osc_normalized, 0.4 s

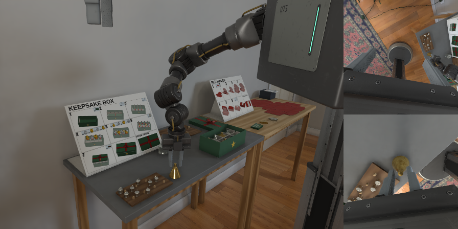R 383 -264 60, 0 -1 -100, -100 -6 0, 28. L 571 118 573, 1 0 -100, 0 -100 0, 110. Base. Camera 484 586 546, -9 -95 -31, -100 9 3

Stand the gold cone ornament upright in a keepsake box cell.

[0.002, 0.005, -0.004, 0.009, -0.006, 0.000, 1.00, 0.000, 0.000, 0.000, 0.000, 0.000, 0.000, -1.00, 0.000, 0.000, 0.000]
